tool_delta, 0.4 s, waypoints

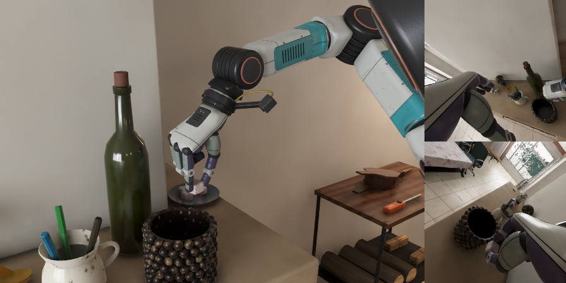R -28 308 687, -2 100 7, -76 3 -65, 3, tips 15 30 122, 16 64 123, 7 33 70, -8 29 64, -17 31 57. L -20 -20 529, 0 100 0, 98 0 -19, 93, tips 15 10 122, 21 -103 119, 4 -105 123, -13 -106 119, -28 -102 98. Camera 450, 0 32 95, 100 0 0

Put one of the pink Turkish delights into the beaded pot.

R548570505500498496497t501513496i501489497m500500501r500500499l500500501 L500500500
